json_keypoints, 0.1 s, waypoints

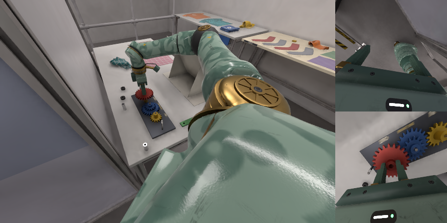R 474 -490 948, -1 -1 -100, -68 73 0, 27. L 410 389 1099, 0 -1 -100, 0 -100 1, 110. Base. Head -62 48. Camera 100 -70 1383, 31 -59 -74, -88 -47 0
{"right": {"points": [475.1, -488.6, 1067.6, 490.1, -506.7, 947.7, 458.2, -472.5, 947.6]}, "left": {"points": [409.4, 389.4, 1218.6, 409.7, 323.8, 1098.9, 409.6, 453.8, 1098.2]}, "base": [0.0, 0.0, 0.000], "head": [-1.083, 0.838]}

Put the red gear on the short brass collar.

{"right": {"points": [474.3, -488.6, 1064.1, 484.2, -501.1, 944.2, 463.2, -479.2, 944.0]}, "left": {"points": [409.1, 388.9, 1218.2, 409.4, 324.0, 1098.1, 409.2, 454.0, 1098.2]}, "base": [-0.1, 0.7, 0.000], "head": [-1.080, 0.837]}
